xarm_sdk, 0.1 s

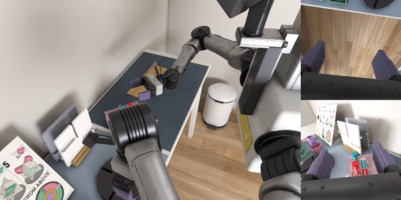R 505 -158 220, 82 58 -1, 58 -82 1, 80. L 401 299 364, 2 0 -100, -32 -95 0, 94. Base. Camera 322 538 834, 13 -72 -68, -99 -16 -1
right.set_servo_cartesian([505.3, -157.8, 220.3, 134.2, -89.6, 81.1])
right.set_gripper_position(720)
left.set_servo_cartesian([401.5, 299.3, 364.3, -179.7, -1.0, -18.4])
left.set_gripper_position(850)
base.move(0.0, 0.0, 0.0)

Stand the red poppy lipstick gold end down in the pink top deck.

finish()
